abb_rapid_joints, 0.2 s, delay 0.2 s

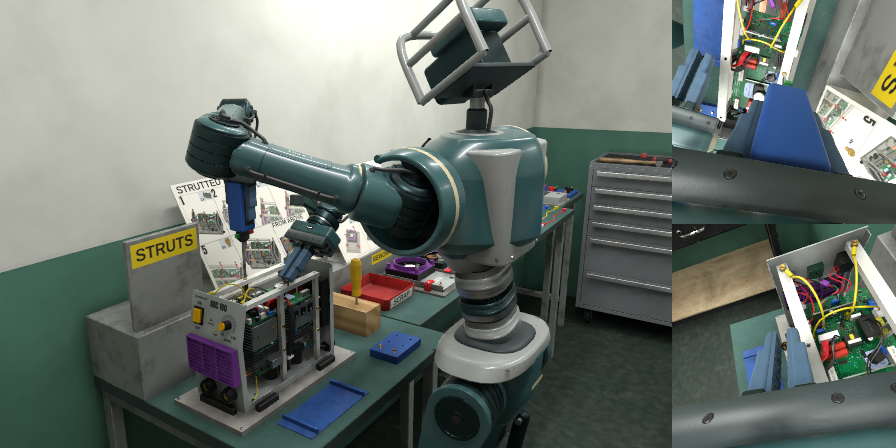R joints 75 10 -87 109 -118 46 17, 340 194 1071, 7 76 -64, 100 -9 0, 8. L joints 116 43 -101 97 -71 94 -35, 464 197 1186, 0 -1 -100, 100 4 0, 42. Torso joints 489. Base. Camera -421 1026 1480, 59 -77 -26, -80 -60 -2
T_ROB_R: MoveAbsJ [74.7,10.1,-87.1,108.8,-117.5,46.5,17.4], vmax, fine, tool0;
T_ROB_R: g_MoveTo 7.9;
T_ROB_L: MoveAbsJ [115.7,42.9,-101.3,96.6,-70.5,93.7,-34.9], vmax, fine, tool0;
T_ROB_L: g_MoveTo 41.9;
Set_torso [489.0];
Set_base [0.0,0.0,0.0];

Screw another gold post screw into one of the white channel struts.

T_ROB_R: MoveAbsJ [74.9,10.2,-87.0,104.4,-113.2,44.7,11.8], vmax, fine, tool0;
T_ROB_R: g_MoveTo 0.0;
T_ROB_L: MoveAbsJ [114.9,43.0,-101.7,96.8,-71.1,92.9,-36.2], vmax, fine, tool0;
T_ROB_L: g_MoveTo 31.8;
Set_base [0.0,-0.1,0.0];
